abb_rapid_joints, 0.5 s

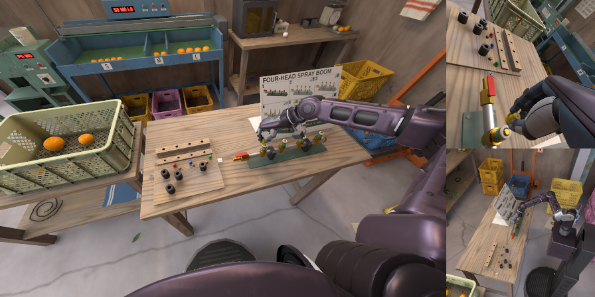R joints 104 68 -120 104 109 -39 -29, 477 -234 134, 0 1 -100, 59 81 0, 4, tips 12 30 104, 20 48 105, 5 46 106, -9 35 48, -18 35 43. Torso joints 665. Base. Head -9 52. Camera 125 -15 571, 61 -10 -79, -16 -99 0
MoveAbsJ [104.4,67.6,-119.7,104.3,109.4,-38.7,-29.2], vmax, fine, tool0;
g_MoveTo 4.4;
Set_thumb [12.3,30.2,104.3];
Set_index [20.5,48.0,105.3];
Set_middle [4.7,46.4,105.6];
Set_ring [-8.5,35.4,47.6];
Set_little [-18.2,34.9,43.1];
Set_torso [665.0];
Set_base [0.0,0.0,0.0];
Set_head [-9.2,52.1];

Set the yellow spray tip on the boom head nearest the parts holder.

MoveAbsJ [103.0,68.4,-119.0,102.4,111.2,-39.5,-32.9], vmax, fine, tool0;
g_MoveTo 0.0;
Set_thumb [12.9,38.5,102.4];
Set_index [18.5,42.0,103.5];
Set_middle [4.7,43.0,104.2];
Set_ring [-8.6,35.4,46.8];
Set_little [-17.9,34.9,43.1];
Set_base [-0.2,0.1,0.0];
